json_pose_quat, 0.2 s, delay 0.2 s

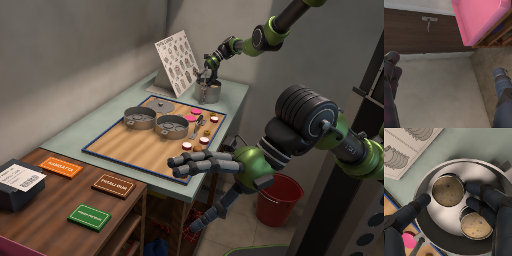R 249 -801 90, 23 -14 -96, -90 -40 -16, 49, tips 0 -33 145, 12 33 147, -12 33 147. L 565 316 324, 92 19 -34, -33 -6 -94, 126, tips 0 75 145, 12 -74 147, -12 -74 147. Base. Camera 672 670 663, -22 -84 -49, -97 19 12
{"right": {"position": [0.249, -0.801, 0.090], "rotation": [0.008, -0.825, 0.549, -0.137], "gripper": 0.049, "thumb": [0.000, -0.033, 0.145], "index": [0.012, 0.033, 0.147], "middle": [-0.012, 0.033, 0.147]}, "left": {"position": [0.565, 0.316, 0.324], "rotation": [0.446, -0.632, 0.519, -0.364], "gripper": 0.126, "thumb": [0.000, 0.075, 0.145], "index": [0.012, -0.074, 0.147], "middle": [-0.012, -0.074, 0.147]}, "base": [0.000, 0.000, 0.000]}

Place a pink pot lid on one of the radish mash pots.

{"right": {"position": [0.256, -0.785, 0.146], "rotation": [0.004, -0.818, 0.560, -0.128], "gripper": 0.061, "thumb": [0.000, -0.039, 0.146], "index": [0.012, 0.039, 0.147], "middle": [-0.012, 0.039, 0.147]}, "left": {"position": [0.565, 0.316, 0.325]}}
